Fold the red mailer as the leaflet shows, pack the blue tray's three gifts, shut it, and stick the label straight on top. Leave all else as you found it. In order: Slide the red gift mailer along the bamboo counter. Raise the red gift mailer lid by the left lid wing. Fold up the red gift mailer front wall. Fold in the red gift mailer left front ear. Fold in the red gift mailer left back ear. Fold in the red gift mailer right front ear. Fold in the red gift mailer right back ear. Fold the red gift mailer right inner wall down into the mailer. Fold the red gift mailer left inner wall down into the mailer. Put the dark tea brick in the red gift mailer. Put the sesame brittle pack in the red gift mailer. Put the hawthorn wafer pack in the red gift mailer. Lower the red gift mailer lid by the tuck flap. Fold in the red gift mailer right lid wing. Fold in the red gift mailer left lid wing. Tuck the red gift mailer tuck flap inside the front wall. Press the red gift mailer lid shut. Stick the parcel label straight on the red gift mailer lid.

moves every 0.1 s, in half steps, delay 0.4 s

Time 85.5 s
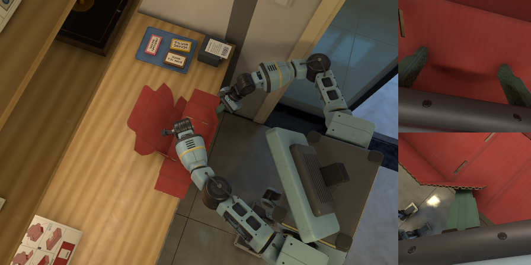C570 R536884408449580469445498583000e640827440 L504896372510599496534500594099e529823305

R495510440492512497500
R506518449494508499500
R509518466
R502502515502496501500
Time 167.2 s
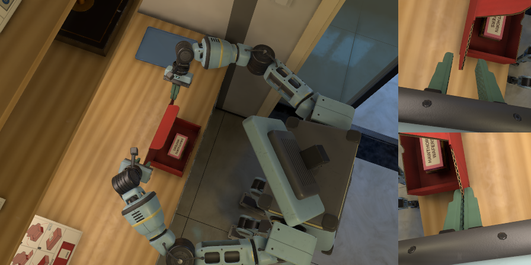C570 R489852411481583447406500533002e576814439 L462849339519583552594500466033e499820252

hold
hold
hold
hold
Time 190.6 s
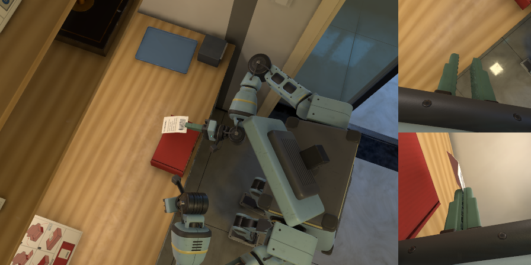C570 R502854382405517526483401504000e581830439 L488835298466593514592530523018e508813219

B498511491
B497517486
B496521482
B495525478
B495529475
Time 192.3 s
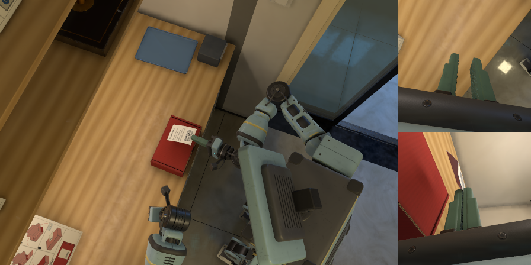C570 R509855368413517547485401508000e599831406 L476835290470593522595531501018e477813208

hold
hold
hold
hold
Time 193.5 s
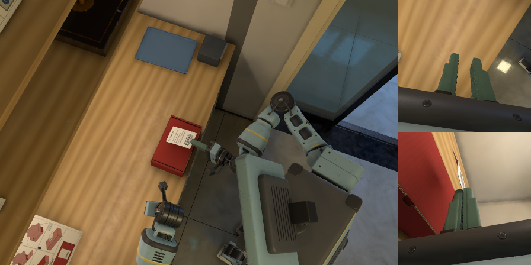C570 R508861367416517551485402509000e602834397 L475838299477594526596526492018e469815216

R491518506 L520528609504516486500
L521526607504516486500
L522528605504514486500
R500500500 L519528601505512489500e537504582
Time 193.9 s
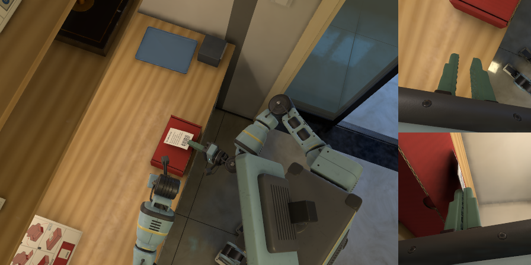C570 R506870368415517550485401508000e602837396 L480844323491595529597515481018e469818237

L515530597504510490500e539500578
L511532589503506495500e542500573
L509538581502502497500
L506536577
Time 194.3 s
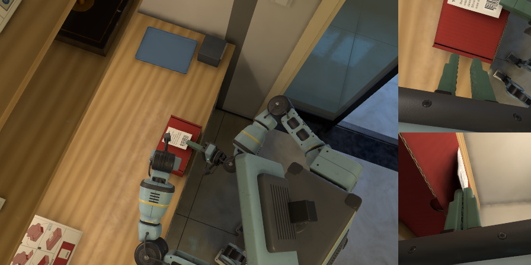C570 R505873369415517550485401508000e601838395 L484850344504595530596505471018e475821257

L504538569502500501500
L501522543
hold
hold
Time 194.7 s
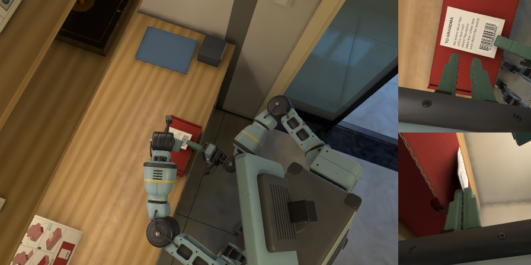C570 R505873369415517550485401508000e601838396 L488858366512594531594499465018e485821274

hold
hold
hold
R502500501 L499502502
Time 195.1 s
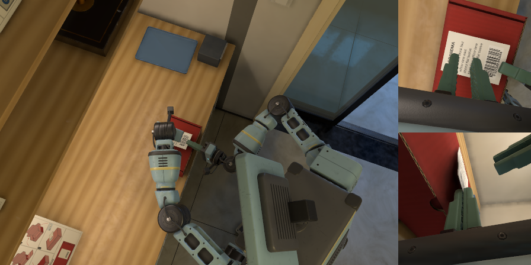C570 R505873369415517550485402509000e601838396 L488863376512594532594500465018e493821283

R502500501 L499502502
hold
hold
R502500501 L500528500
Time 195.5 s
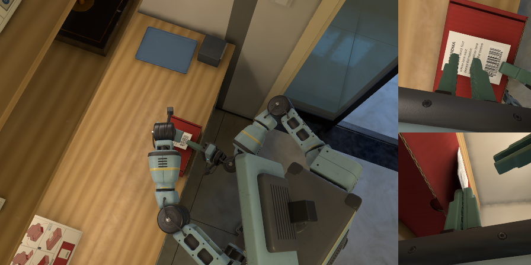C570 R505873369415517550485401509000e601838396 L488863376512594532594500465018e492821283

R503500499 L500556500
R503502499500498500500 L499562502
R503500499 L499550502
R506498499 L500536500
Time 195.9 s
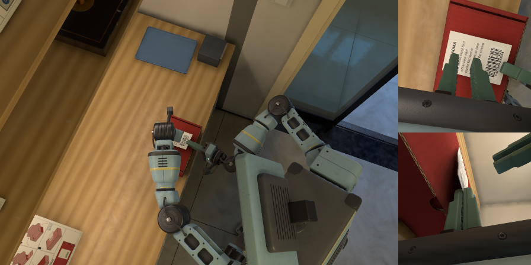C570 R505873369415517550485401509000e602838396 L488863376512594532594500465018e493821283

R506500499500498500500 L500522500
L500516500
R503500499 L500518500
L500516500
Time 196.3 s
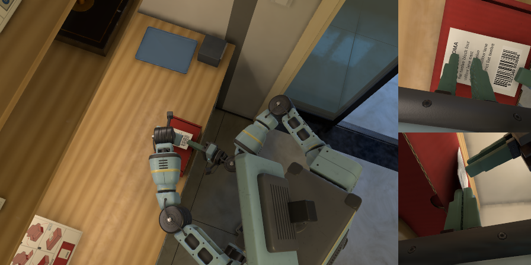C570 R506873369415517549485401508000e602838396 L488876376512594532594500465018e494828283

R503498499
hold
hold
R499500502500500500500
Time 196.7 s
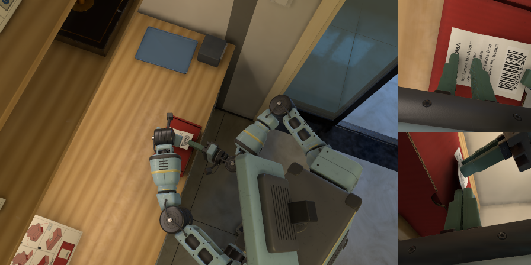C570 R506873369414517549484402508000e603838396 L488878376512594532594500465018e494829283

hold
hold
hold
R502500501499500502510
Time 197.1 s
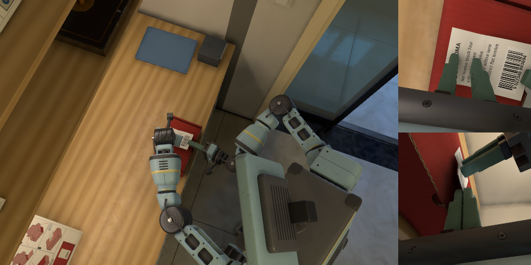C570 R506873369414517549484402508000e603838396 L488878376512594532594500465018e494829283

R502498501496500502500 L500512500
hold
hold
hold
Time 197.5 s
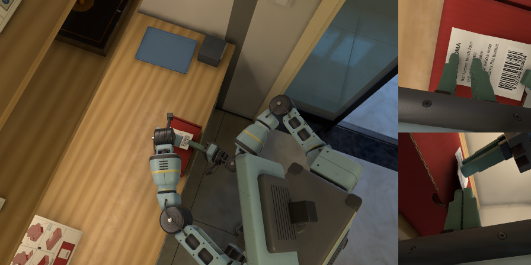C570 R506873369414518549484402507001e603838396 L488878376512594533594500465019e494829283

R499500502
R506500499
R521500489
R536500480
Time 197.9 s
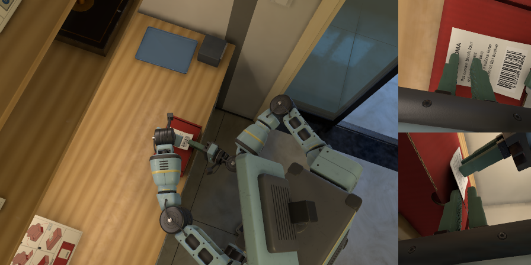C570 R506873369414518548485402509010e604838397 L488878376512594533594501465018e494829283

R543496477
R547490473500500500523e514502504 L503504499
R555476468e513496506 L508490498
R555450468e512490507 L524480491
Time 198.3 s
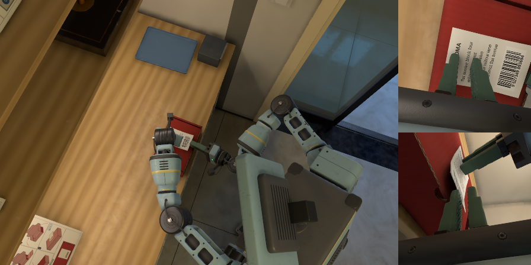C570 R510873367414518548485402509010e605839397 L488878376511594533594501465018e494829282

R547420473e508476510 L549482481
R532416482e501468510 L561498474
R514450492 L551510478
L532518487
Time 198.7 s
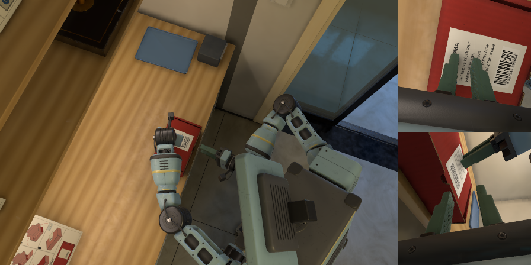C570 R521869361414518548484402509033e608840398 L489877376512594532594500465018e494829282

L514522497
L504522500
hold
L501504498
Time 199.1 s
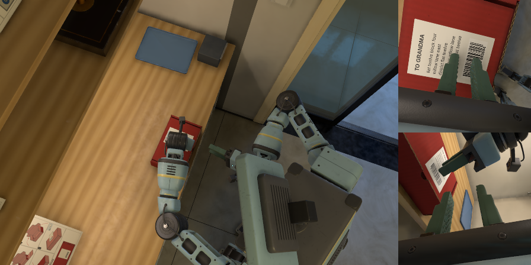C570 R527855358414518548484402509033e609834400 L501877371512594532594500465018e490832278

L501482498
L499458494498500499526
L495440485
L491440469
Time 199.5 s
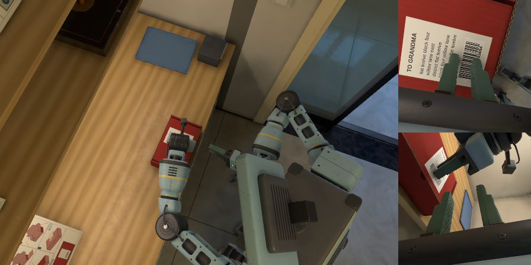C570 R527855358414518548485402508033e609834400 L502879371511594533594501465019e491834277

L485438448
L481434436e459474449
L480434433
L484444443
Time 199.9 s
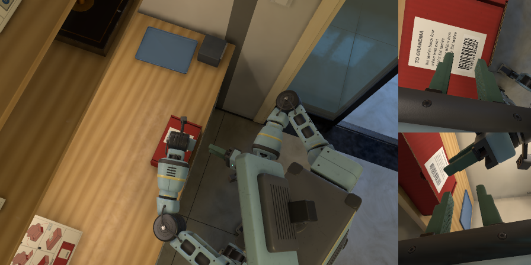C570 R527855358414518548485402509033e609835400 L501869369512594532594500465039e489831276

L493472470
R500500500
hold
hold
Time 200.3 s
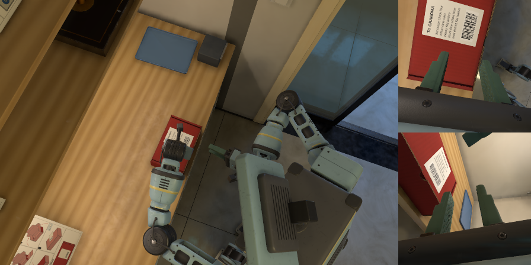C570 R527855358414518548485402509033e609834400 L497855355512594533594500465044e481826266

hold
hold
R498500499 L498500499
hold
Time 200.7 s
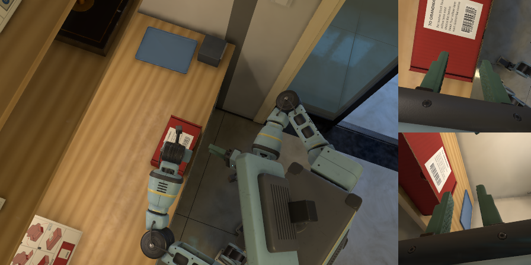C570 R527855358414518548485402509033e609834400 L497853353512594532594500465044e479824263

hold
hold
R501500498
hold
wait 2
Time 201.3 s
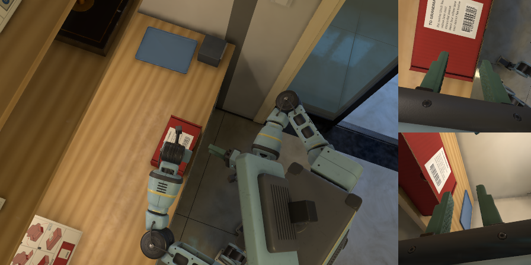C570 R527855358414518548485402509033e609834399 L496852353512594532594500465044e479824263

hold
hold
hold
hold
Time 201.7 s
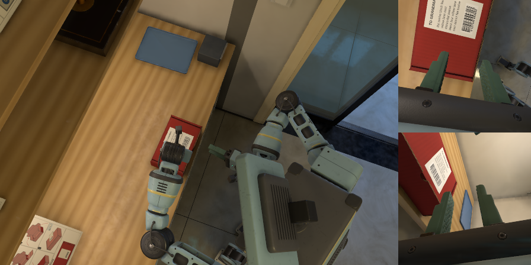C570 R527855357414518548485402509033e609834399 L496852353512594532594500465044e479824263

hold
hold
hold
hold
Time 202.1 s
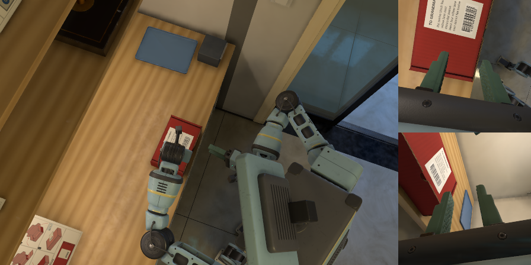C570 R527855357414518548485402509033e609834399 L496852353512594532594500465044e479824263

done
